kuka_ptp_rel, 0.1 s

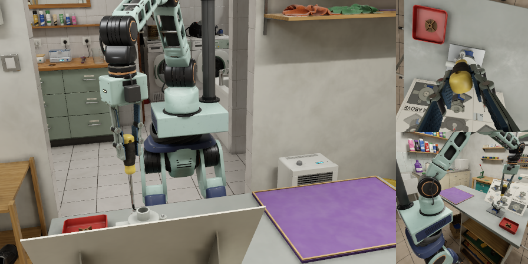R joints 22 32 -3 77 1 71 130, 546 -227 278, 0 0 -100, -43 90 0, 31. Torso joints 399. Base. Camera 1452 -252 636, -92 20 -34, 22 97 -2

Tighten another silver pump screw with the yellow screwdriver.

PTP_REL {A1 2.34, A2 0.14, A3 3.50, A4 -0.21, A5 -1.74, A6 0.32, A7 -9.84}
GRIP(0.0)
